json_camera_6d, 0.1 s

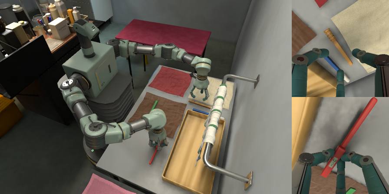R 63 261 1048, 4 68 73, -90 -28 32, 11, tips 0 -22 147, 6 6 144, -8 6 143. L 350 -10 1224, 12 70 70, 49 -66 58, 57, tips 0 37 146, 31 -18 146, -32 -18 146. Base. Camera 1769, -4 -68 -73
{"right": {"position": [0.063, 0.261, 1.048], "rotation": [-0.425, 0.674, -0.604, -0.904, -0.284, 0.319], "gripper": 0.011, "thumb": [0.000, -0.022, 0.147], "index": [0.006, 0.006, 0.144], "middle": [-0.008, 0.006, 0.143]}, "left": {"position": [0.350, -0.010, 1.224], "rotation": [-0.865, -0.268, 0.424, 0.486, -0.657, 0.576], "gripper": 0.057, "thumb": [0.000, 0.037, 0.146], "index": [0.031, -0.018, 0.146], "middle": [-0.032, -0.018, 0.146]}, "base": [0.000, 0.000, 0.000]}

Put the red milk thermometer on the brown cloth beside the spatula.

{"right": {"position": [0.061, 0.234, 1.053], "rotation": [-0.425, 0.674, -0.604, -0.904, -0.286, 0.318], "gripper": 0.000, "thumb": [0.000, -0.005, 0.138], "index": [0.005, -0.008, 0.139], "middle": [-0.008, -0.004, 0.140]}, "left": {"position": [0.350, -0.010, 1.224], "rotation": [-0.865, -0.268, 0.424, 0.486, -0.658, 0.576], "gripper": 0.057, "thumb": [0.000, 0.037, 0.147], "index": [0.031, -0.018, 0.146], "middle": [-0.032, -0.018, 0.146]}, "base": [0.000, 0.000, 0.000]}
